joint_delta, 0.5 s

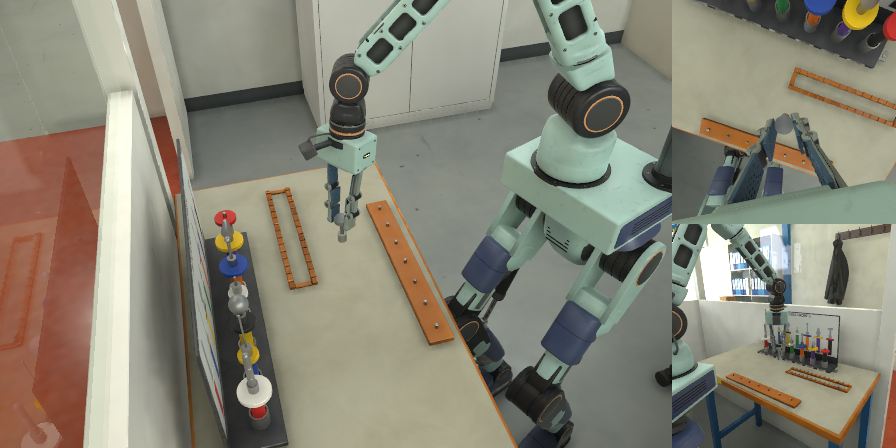R joints 21 22 -8 116 14 37 -54, 440 -193 164, 13 3 -99, 25 -97 0, 28. Torso joints 335. Base. Camera 922 559 946, -39 -63 -67, -83 56 -4

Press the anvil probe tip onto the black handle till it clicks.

R545630476231512644464473 B500500500
